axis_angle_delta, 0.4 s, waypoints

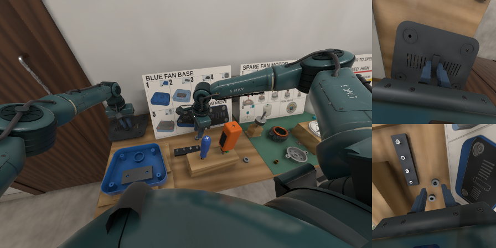R 444 -207 55, 0 0 -100, 100 -5 0, 37. L 630 114 28, 0 0 -100, 13 99 0, 15. Base. Head -19 46. Camera 105 -27 499, 66 -23 -72, -33 -94 0

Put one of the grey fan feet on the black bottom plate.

right position: 0.4 0.1 -3.2
left position: -1.9 0.6 3.8; rotation: 0.66 -0.31 -0.69 0.1; gripper: 0.7
base: 0.0 0.0 0.0
head: 0.1 0.0
